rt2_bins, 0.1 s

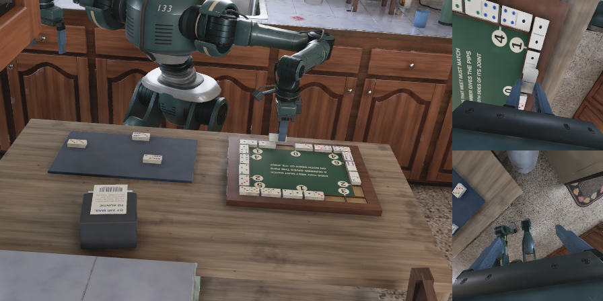R 364 -203 1062, 0 0 -100, 0 -100 0, 110. L 193 522 910, -5 -1 -100, -88 -47 5, 24. Base. Camera 1523 1001 1647, -78 -38 -50, -48 88 7

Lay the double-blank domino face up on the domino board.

0 128 128 128 128 128 128 0 126 132 126 127 128 127 221 128 128 128
